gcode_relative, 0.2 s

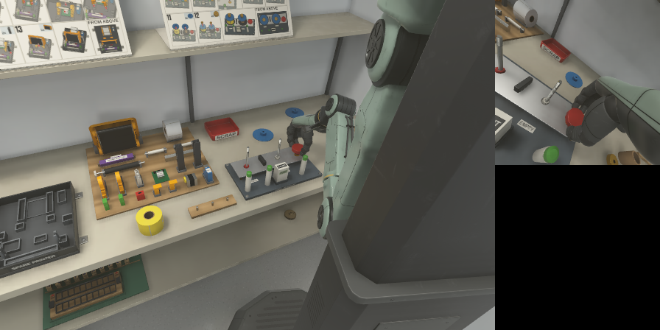R 515 -17 65, 0 0 -100, 94 34 0, 38, tips 20 27 149, 31 84 150, 8 86 149, -13 52 67. Base. Camera -332 297 747, 74 -11 -67, -10 -99 6

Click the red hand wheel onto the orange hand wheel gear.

G91 G1 X-0.2 Y0.1 Z-6.3 A0.0 B0.0 C0.0 S23.2
M100 (thumb) 1.6 12.1 -7.1
M100 (index) -0.7 -6.7 -2.6
M100 (middle) -1.0 -7.0 -3.6
